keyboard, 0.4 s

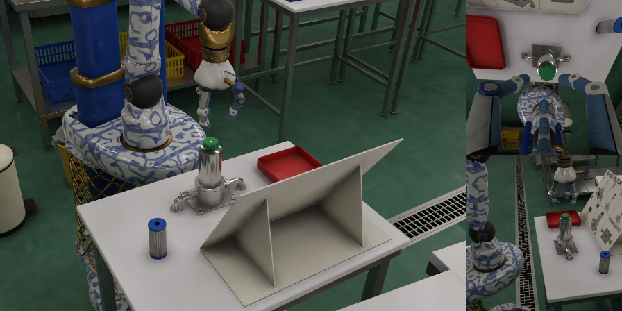R -17 644 1103, 0 100 1, -100 0 -7, 54, tips 0 -35 146, 30 18 146, -30 17 147. Camera 887, 2 56 83, 100 -4 0

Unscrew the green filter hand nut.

> a2 f7 s5 e5
